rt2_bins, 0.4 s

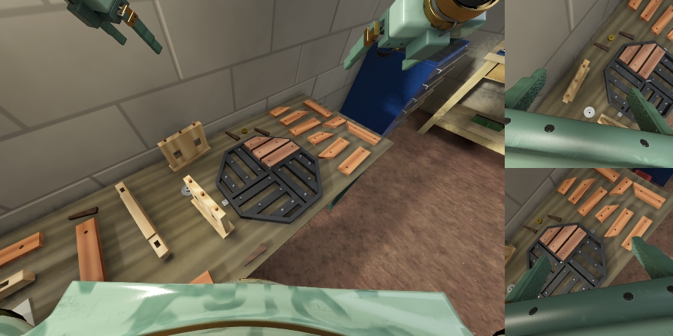R 505 -247 471, 61 0 -79, 1 -100 0, 110. L 602 291 474, 47 -20 -86, -42 -91 -2, 110. Base. Camera 118 1 615, 61 2 -79, 3 -100 0

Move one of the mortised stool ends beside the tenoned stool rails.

0 128 128 128 128 128 128 0 132 131 87 128 130 116 134 128 128 128
